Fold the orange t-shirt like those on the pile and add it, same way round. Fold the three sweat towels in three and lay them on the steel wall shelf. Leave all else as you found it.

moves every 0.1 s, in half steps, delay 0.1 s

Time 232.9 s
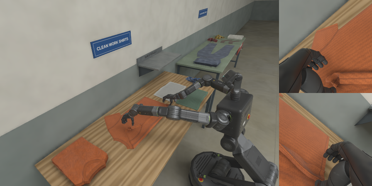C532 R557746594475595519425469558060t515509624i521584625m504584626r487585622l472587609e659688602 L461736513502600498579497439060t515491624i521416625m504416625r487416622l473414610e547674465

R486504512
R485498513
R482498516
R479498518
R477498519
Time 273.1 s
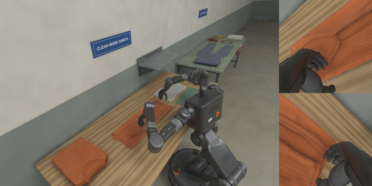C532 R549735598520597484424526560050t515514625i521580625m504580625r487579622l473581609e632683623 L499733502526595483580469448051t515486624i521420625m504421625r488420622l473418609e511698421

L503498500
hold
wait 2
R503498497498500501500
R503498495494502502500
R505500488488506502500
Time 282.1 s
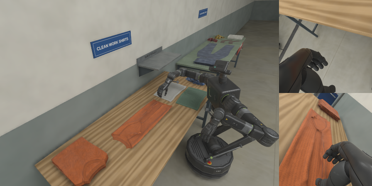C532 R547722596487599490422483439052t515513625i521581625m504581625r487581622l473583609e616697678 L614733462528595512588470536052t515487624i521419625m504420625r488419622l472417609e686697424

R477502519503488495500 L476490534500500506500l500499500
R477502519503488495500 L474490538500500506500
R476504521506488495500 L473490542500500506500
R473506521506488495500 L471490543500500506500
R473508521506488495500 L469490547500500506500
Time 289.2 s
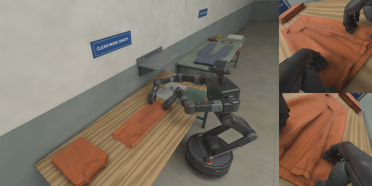C532 R522754613499600499439499421054t515510624i521579625m504579625r487579622l473582609e606708665 L556754588489598516588502547052t515488624i521421625m504420625r488419622l472417610e592701513

Rt501505500i500495500m500495500r500495500l500496500 L499502496t500496500i500505500m500504500r500505500l500503500
R499504496t501505500i500495500m500495500r500495500l500496500 L497502497t499495500i500505500m500504500r500505500l500503500
Rt501506500i500495500m500495500r500495500l500496500 L497502497i500505500m500504500r500505500l500504500
R502504496i500495500m500495500r500495500l500496500 L499502496t499495500i500505500m500504501r500505500
R502504496t500506500i500495500m500495500r500495500l500496500 L499502496t500495500i501505500m500504501r500505500l500504500
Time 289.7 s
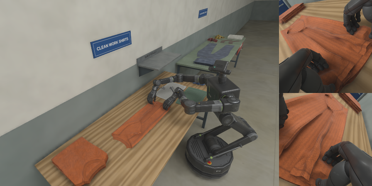C532 R521754612499600499439499420044t515513624i521572625m504572625r487572622l472575609e605708665 L556753587489598516589502546041t515483624i521429625m504426625r488425622l472423610e592701513

R500504494t500506500i500495500m500495500r500495500l500495500 Lt500495500i501505500m500504500r500505500l500504500
Rt500506500i500495500m500495500r500495500l500495500 L497504497t500495500i500505500m500505500r500505500l500504500
R500504497t500506500i500495500m500495500r500495500l500495500 Lt500495500i500505500m500505500r500505500l500505500
R500504497t501506500i500494500m500495500r500495500l500495500 L499502496t500494500i500505500m500505500r500505500l500505500
R499506496t501507500i500494500m500495500r500495500l500495500 Lt499494500i500505500m500505500r500505500l500506500
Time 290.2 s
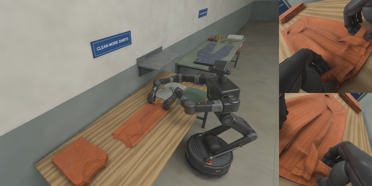C532 R521754611499600499439498420034t514518625i521566626m504567625r487565622l472569609e605708664 L555753587489598516589502546030t516479625i521436625m504432625r488431622l472428610e592701512

Rt500507500i500494500m500494500r500494500l500494500 L499504496t499494500i500505500m500505500r500505500l501506500
R502506496t500508500i500493500m500494500r500494500l500494500 L497504497t499494499i500505500m500504500r500505500l501506500
R502506496t500508500i500493500m500494500r500494500l500494500 L497504497t500493499i500505500m500505500r500505500l500506500
R499506496t500509499i500493499m500494499r500494500l500494500 Li500505500r500505500l500506500
Rt501509499i500492499m500494499r500494499l500494500 L499504496t500495500i500506500m500504501r500505500l500506500
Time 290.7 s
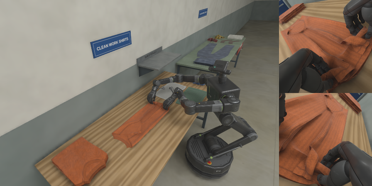C532 R520754611499600499439498421019t514524625i521558626m504558626r487556622l472559610e604708663 L554753586489598516588502547015t515471624i521444626m504439625r488439622l473438610e592701512

R502506496t500509500i500492499m500494500r500494499l501494500 Lt499495500i500506499m500504500r500505500l500506500
R502506496t500508500m500495500r500494499l501494500 L499504496t499494500i500507498m500504500r500506500l500506500
R500506494t500502499i500494498m500495500 L499504496t499493499i500506498m500505500r500506500l500506499
Rt500505498i499497499 Lt499497499r500506499l500506499
Rt501513497i499495498 L500504497m500505500r500507499
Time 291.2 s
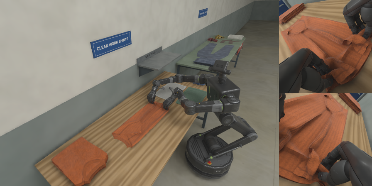C532 R520754610499600499439498421008t515528626i522551626m504551626r487549622l473550610e603708662 L553753586489598516589502546007t516469625i522449626m504445625r488445622l472448610e592701511

Rt501518496i499494498m500498498 Lm500505500r500507499
Rt502518496i499493498 Lm500505500
Lt500493499i499501500m500501500
Lt500488498i499503499m500501499
Lt500483496i499506498m500502498
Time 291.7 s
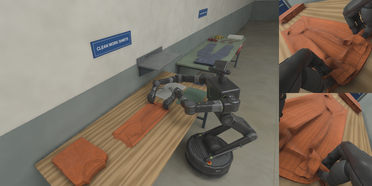C532 R520754610499600499439498420005t514531625i521550626m504551625r487548621l473550610e603709662 L553753586489598516589502546006t516471625i522449626m504449626r488452622l472452609e592701511

Li499507497m500504498
hold
Lt500485495
hold
Li499508497
Lt500485496
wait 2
R502496499 L500496497502500499500
R500486497e496486498 L500486497
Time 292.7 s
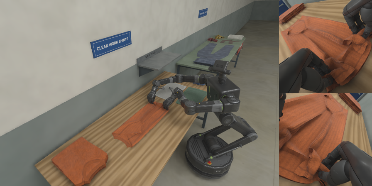C532 R520754610499600499439498420005t514531625i521550626m504551625r487548621l473550610e603709662 L553753586489598517589502546005t516468625i522449626m503449626r488452622l472452609e592701511

R498474494502500499500 L498474494502500499500
R498460491 L498462491503500500500
R498456488 L497458487m501504498
R494454487 L494456487
R491458484 L490458482
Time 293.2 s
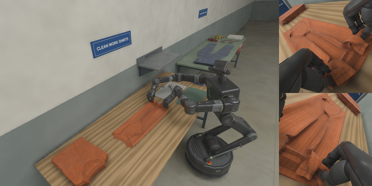C532 R519747608500600499439499420004t514532625i521551626m504551625r487548622l473550610e602704661 L552747584490598518589501546004t516468625i522449626m503449626r488452622l472452609e591698509

R489460481 L487462479
R489466481 L487468479e498478486
R490472482 L491472484
R495484488 L497484490
hold
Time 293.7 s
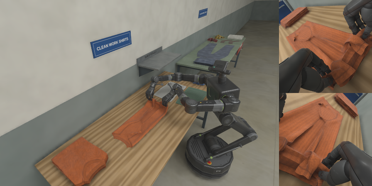C532 R515738604500600499439499420004t514532625i521551626m504551625r487548622l473550610e598700657 L548738580490598518589501546004t516468625i522449626m504449626r488452622l472452609e591692505

L502498499
hold
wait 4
R499488496 L498490494
R494478490 L495480488
R491466484 L490468482
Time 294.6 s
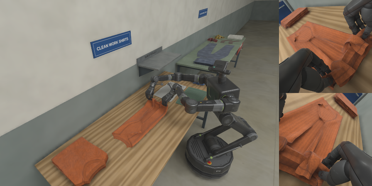C532 R515737604500600499439500420004t514532625i521551626m504551625r487548622l473550610e598700656 L548737580490598518589501546004t516468625i522449626m504449626r488452622l472452609e591692505

R489464481 L489464481
R487458479 L486458478
R486456478 L485456476
R486454478 L485456476
R485454479 L486454478
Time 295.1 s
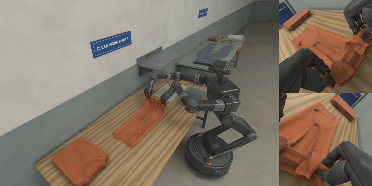C532 R511727599500600499439499420004t514532625i521551626m504551625r487548622l473550610e594695649 L544727574490598518589501546004t516468625i522449626m504449626r488452622l472452609e591687501

R486456480 L486456478e504474489
R489460481 L487462479
R491466484 L490466482
R494474487 L494474487
R496484493 L497484490
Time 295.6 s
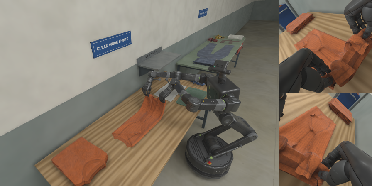C532 R507718594500600499439500420004t514532625i521551626m504551625r487548622l473550610e591688640 L540717570490598518589501546004t516468625i522449626m504449626r488452622l472452609e592682498

hold
hold
hold
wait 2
B501502500
B506507500
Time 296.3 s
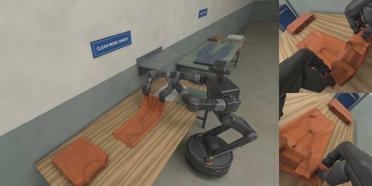C532 R507717594500600499439499420004t514532625i521551626m504551625r487548622l473550610e591687638 L540716569490598518589501546004t516468625i522449626m504449626r488452622l472452609e592681497

B513516500
R499498493502500499500 L498500494502500499500 B521525500
B528533499
B534539499
B538545499
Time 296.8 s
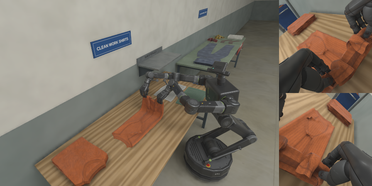C532 R499716584500600500439500421004t514532625i521551626m504551625r487548622l473549610e583686627 L532716559490598518589500546004t516468625i522449626m504449626r488452622l472452609e585682487

B541549500
B542551499
B543552499
B543551499
B541549500
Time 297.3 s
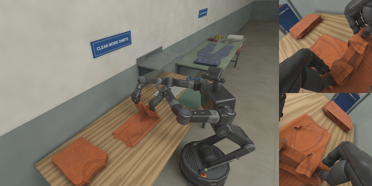C532 R480716561500600500439500421004t514532625i521551626m504551625r487548622l473549610e562687602 L513716536490598518589500546004t516468625i522449626m504449626r488452622l472452609e564681461

B537544500
B533539500
R507496502 B528533499
B521525499
B514517500
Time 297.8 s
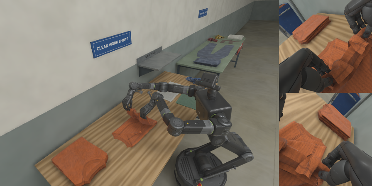C532 R461716536500600500439500421004t514532625i521551626m504551625r487548622l473550610e544687579 L494716511490598519589500546004t516468625i522449626m504449626r488452622l472452609e545681438

B506507500
hold
hold
hold
L499500496
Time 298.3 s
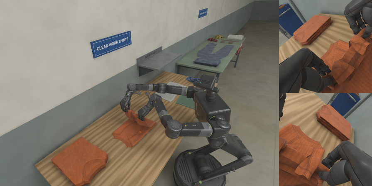C532 R457716531500600500439500421004t514532625i521551626m504551625r487548622l473549610e541687575 L490716506490598518589500546004t516468625i522449626m504449626r488452622l472452609e541681434

hold
hold
hold
hold
hold
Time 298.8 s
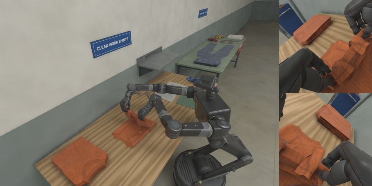C532 R456717531500600500439500421004t514532625i521551626m504551625r487548622l473550610e541687574 L489716506490598518589500546004t516468625i522449626m504449626r488452622l472452609e541681434

R503498497
hold
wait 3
R506496500 L504498502 B501501500
R507498505 L505498503 B502502500
R509498508 L508498506 B503503501
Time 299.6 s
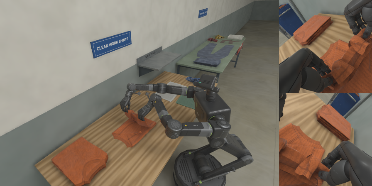C532 R457716531500600500439500421004t514532625i521551626m504551625r487548622l473550610e541687575 L489716506490598518589500546004t516468625i522449626m504449626r488452622l472452609e541681434

R511498509 L509498508 B504504501
R515496511 L513498512 B505506501
R515498514 L515498514 B506507500
R517498517 L517498517 B507508501
R518496518 L518496518 B508509501
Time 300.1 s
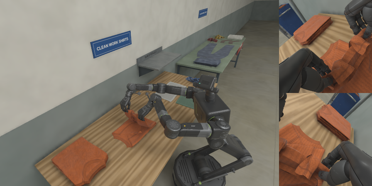C532 R457717531500600500439500421004t514532625i521551626m504551625r487548622l473549610e540688577 L489716506490598518589500546004t516468625i522449626m504449626r488452622l472452609e539681433

R521496522 L520496520 B509509501
R522496523 L521496522 B509510501
R522498526 L522498526500502500500 B510511501
R522498526500502500500 L522498526 B510511501
R525496526 L524498525 B511511501
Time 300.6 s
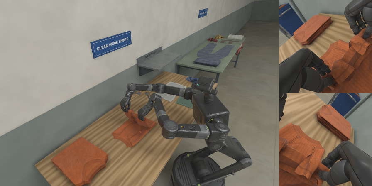C532 R457717532500600500439500421004t514532625i521551626m504551625r487548622l473549610e538690580 L489716507490598518589500546004t516468625i522449626m504449626r488452622l472452609e535681433

R525496529 L523498527 B511512502
R525496529 L525498529 B511513502
R526498528 L525498529 B511513501
R526498528 L525496526e504490526 B511512501
R526498530 L526496528500502500500e504492526 B512512501
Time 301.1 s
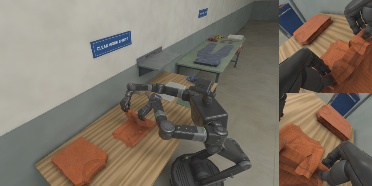C532 R457717532500600500439500421004t514532625i521551626m504551625r487548622l473550610e537692581 L489717507490598518589500546004t516468625i522449626m504449626r488452622l472452609e529681432

R525496529 L525498529 B512512502
R523496527 L522500526 B511512501
R522498523 L521498524 B510511501
R524496525500502500500 L524496525 B510511501
R524496525 L524496525 B509510501
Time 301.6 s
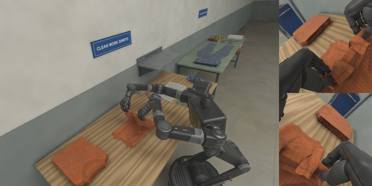C532 R457717532500600500439500421004t514532625i521551626m504551625r487548622l473549610e536693582 L489716507491598518589500546004t516468625i522449626m504449626r488452622l472452609e525680432

R519498523 L520498520 B508510501
R518498518 L518498518 B508509501
R517496517e514496517 L516498515 B508508501
R515496514 L513498512 B507506501
R512498514 L513498512 B505506501
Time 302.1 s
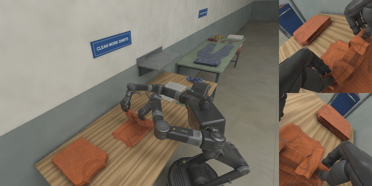C532 R457717532500600500439500421004t514532625i521551626m504551625r487548622l473549610e536694582 L490716507490598518589500546004t516468625i522449626m504449626r488452622l472452609e522680432

R512496511 L512496511 B504505501
R510496505 L510496505 B503504500
R507496502 L507496502
L504498502 B501501500
hold
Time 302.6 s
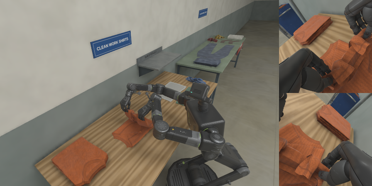C532 R457717532500600500439500421004t514532625i521551626m504551625r487548622l473550610e536693582 L490716507490598518589500546004t516468625i522449626m504449626r488452622l472452609e520680432

L502498499
hold
hold
hold
hold
R498502491 L498504491
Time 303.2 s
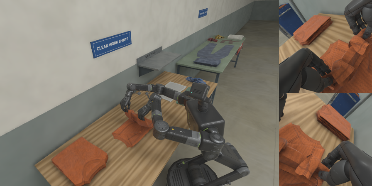C532 R457717532500600500439500421004t514532625i521551626m504551625r487548622l473549610e536693582 L489716507490598518589500546004t516468625i522449626m504449626r488452622l472452609e520680432

R493508485502500499500 L493510485502500499500e497498484
R489514481503500497500 L489514481503500497500e497486479
R486516478504500499500 L486516478504500499500e498482476
R485518476504500499500 L486518475503500497500e498486473
R485522476506500498500 L485522473505500496500e496496474
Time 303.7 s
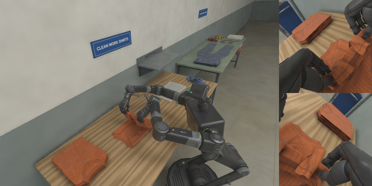C532 R454720529501600501439502421004t514532625i521551626m504551625r487548622l473550610e533694579 L487720504491598520589498546004t516468625i522449626m504449626r488452622l472452609e520678427

R482526476506500498500 L482524473505498496500
R482528473505500496500 L482530470505498496500
R482530473505500496500 L484532472505500496500
R484532475507500496500 L482532470507500496500
R484532475507500496500 L484532475507500496500
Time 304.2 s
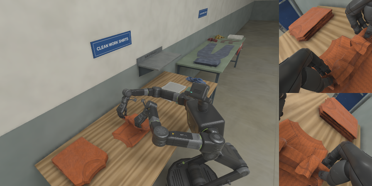C532 R449728522505600506439508421004t515532625i521551626m504551625r487548622l473550610e528695572 L482728497495597524588493547004t516468625i522449626m504449626r488452622l472452609e518681419

R485532476507500496500 L484532475507500496500
R485532479506500498500 L485532476506500495500
R487532482506500498500 L486532478506500495500
R489530483506500495500 L489530481505500496500
R491528484506500495500 L492528481506500498500
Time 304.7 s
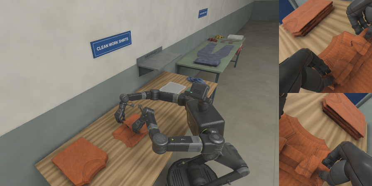C532 R445737518509599512440515421004t515532625i521551626m504551625r487548622l473549610e523698564 L477737491499595530588486546004t516468625i522449626m504449626r488452622l472452609e517688412

R491524484506500498500 L493526482506500498500
R494522487506500498500 L494524487505500496500
R495520491 L495520488505500496500
R496516493503500497500 L495516491
R498508494 L499508493
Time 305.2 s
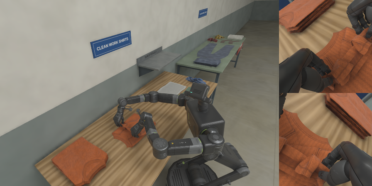C532 R442743515512598516441520422004t515532625i521551626m504551625r487548622l473549610e520699558 L475743488502594533587482546004t516468625i522449626m504449626r488452622l472452609e517693407

R502500496
hold
L502498499
hold
hold
hold
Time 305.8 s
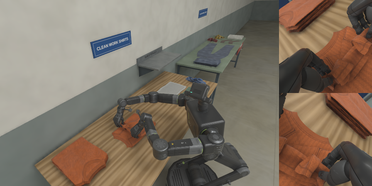C532 R442745514513598517441521422004t515532625i521551626m504551625r487548622l473550610e519700557 L475745488502594534587482545004t516468625i522449626m504449626r488452622l472452609e517694406

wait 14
R502496499497500503500t501512497i500495498m500499499r500502501l499502500 L503496500498500501500t500488496i499505498m500502499r499498501l500497501
R503494500495500504500t501500499i500509501m500512501r500510501l497512502 L504494502495500504500t500501499i500491501m500489501r498485502l497486503
R504492502494500505500t500484500i500525501m500526501r498525502l497526502 L505494503494500505500t499516500i500475502m500475501r499473502l499471502
R507492502492500506500t500477499i499529500m501527500r499531501l501533499 L507494505492500506500t499523500i500469500m500472500r499468500l500468500
R507494502492500506500t500477500i499521499m501518499r501522499l502525498 L505494506492500506500t499522500m500481499r501480499l503476498
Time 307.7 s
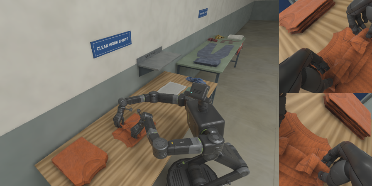C532 R442744515510599513440516422027t515525625i521566627m503568627r486564623l469567612e520700559 L475744488500595531588485546026t515475625i522434627m504433627r486434624l470432612e517693408

R507496502492500506500t500488499i500513498m500511499 L504494507492500506500t500512499i499487498m500488499r502491498l502489498
R508496503491500505500t500496500r502507498l501505499 L504496507492500506500t500504499r501494499l501495499
R508496503490500506500 L504496507491500508500
R508496506491500508500e515504524 L504496507491500508500
R510496505491500508500 L505496509490500506500
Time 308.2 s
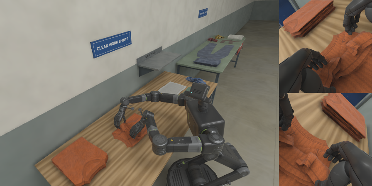C532 R443744515505600506440508421060t515509624i521584625m504584625r488583622l472586609e524703564 L475744490494597524588493547060t515490624i521415626m504416626r487416622l472413610e517692413

R510496505491500508500 L505498509490500506500e501504526
R510498505490500506500 L505498509491500508500e501512526
R509498508490500506500 L506498510491500508500e501514526
R512498508489500509500 L506498513489500509500e502510530
R515498511488500510500 L504500517487500509500e504506539
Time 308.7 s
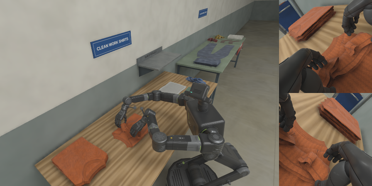C532 R445744517497600496439496421060t515509624i521584625m504584625r488585621l472587609e528705571 L476744493488598515588504547060t515490624i521415626m504416626r487415622l472413610e517692419

R517498514487500509500 L503500519487500509500
R515500511487500509500 L501500517489500509500
R511504507489500509500 L499502511489500509500e505512530
R505506503491500508500 L500504506489500509500e505518525
R504506502491500508500 L501510502491500508500
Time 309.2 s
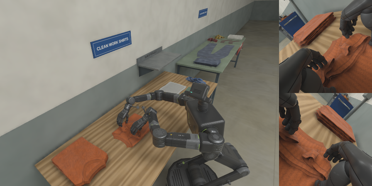C532 R448744520489599487440483422060t515509624i521584625m504584625r488585621l472587609e535709578 L476744497480598505588515546060t515490624i521415626m504416626r487415622l472413610e519693428

R503510500491500508500 L501512502491500508500e504520517
R503512497492500506500 L503512500492500506500e505524515
R502508499 L503508500
R502500499 L502500499
R502498499500500500500
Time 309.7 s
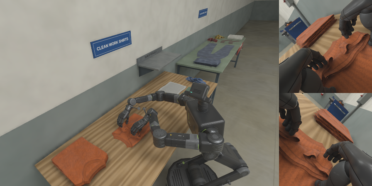C532 R448747520484597480441474423060t515509624i521584625m504584625r488585621l472587609e538713580 L475747497475597498587523544060t515490624i521415626m504416626r487415622l472413610e520698431

hold
hold
R498498491 L498498494
R494498487 L495498488498500501500
R490498482 L493498485
R490496479498500501500 L491498484
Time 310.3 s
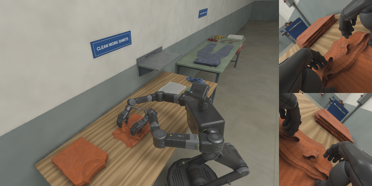C532 R447747519484597480441474423060t515509624i521584625m504584625r488585621l472587609e537713579 L475747496475597498586524544060t515491624i521415626m504416626r487415622l472413610e519698430

R490496479 L490498482
R489498481 L490496482
R486498478 L489496481
R486498475 L487498479498500501500e498510486
R485498473 L486498475e499518483
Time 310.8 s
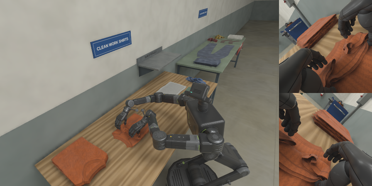C532 R443747513484596479442473423060t515509624i521584625m504584625r488585621l472587609e534713575 L471747492474597497586524544060t515491624i521415626m504416626r487415622l472413610e519698427

R484498475498500501500t500501500 L486500475e499518483
R482496473 L484498475
R482496473 L484498475
R482496470 L484498472
R482498470 L482500470
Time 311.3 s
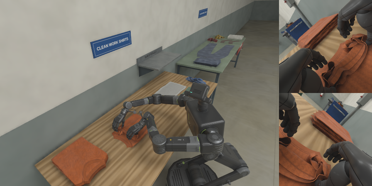C532 R438747507484596478442473424060t515509624i521584625m504584625r488585621l472587609e529714569 L467748486474597497586525544060t515491624i521415626m504416626r487415622l472413610e518701421

R481500469 L480500467
R480500467 L479500466
R480500467 L477500467
R478500468 L476502465
R480500470 L477502464
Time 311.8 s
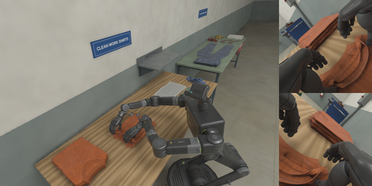C532 R432748500484596478442473423060t515509624i521584625m504584625r488585621l472587609e524713560 L461748479474597497586525544060t515491624i521415626m504416626r487415622l472413610e518701415

R481500469 L479500466
R484498472 L482500470
R485498476 L484500475e500494484
R489496481 L487498479
R491494484 L490492482
